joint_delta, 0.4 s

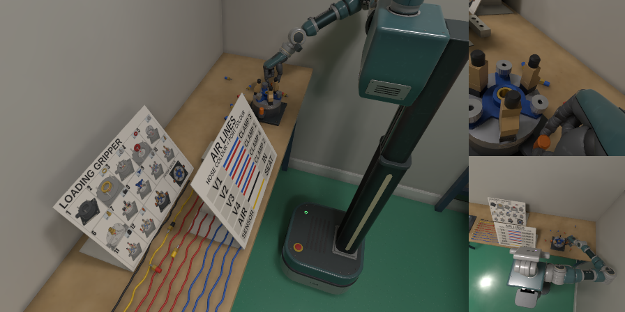R joints 36 81 -70 108 93 -25 -5, 423 -270 94, -13 26 -96, 91 41 -1, 5, tips 15 32 124, 16 59 125, 7 45 63, -10 42 56, -22 42 51. Torso joints 814. Base. Camera 189 899 884, 23 -64 -73, -94 -33 0

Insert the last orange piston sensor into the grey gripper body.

R493489497488497508494495t501512496i502488496m500500500r500500500l501499500 B500500500
